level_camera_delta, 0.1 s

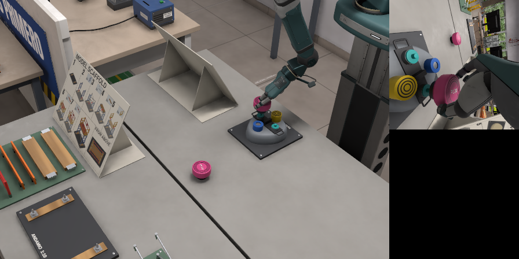R 267 1131 1460, -37 87 34, -68 0 -74, 39, tips 15 11 124, 15 86 126, 7 45 63. Base. Camera 1269, 0 66 75, 100 0 0

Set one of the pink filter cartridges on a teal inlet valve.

R500503503500501500485t499515498i501485499m500501499 B500500500
